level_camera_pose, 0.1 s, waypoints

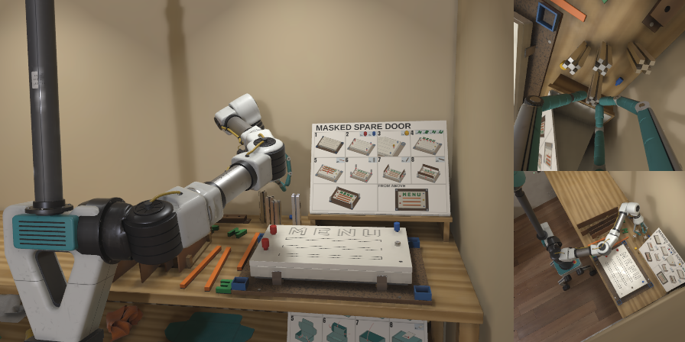R 65 459 1602, 40 91 6, 16 -13 98, 17, tips 0 -32 199, 6 3 200, -6 4 200. Base. Camera 609, -2 25 97, 100 6 0
R516615651540591506516487598017t500500500i500500500m500500500 B500500500

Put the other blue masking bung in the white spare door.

R518618662532593515512480597017
